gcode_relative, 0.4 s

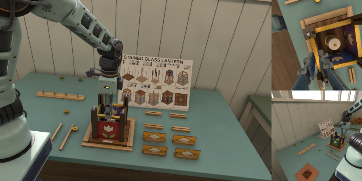R 240 -284 167, 0 1 -100, 100 0 0, 11. Base. Camera -375 -400 657, 86 2 -51, 7 -99 8

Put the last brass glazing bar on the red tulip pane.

G91 G1 X-0.2 Y0.1 Z-21.7 A-0.1 B0.2 C0.0 S0.2
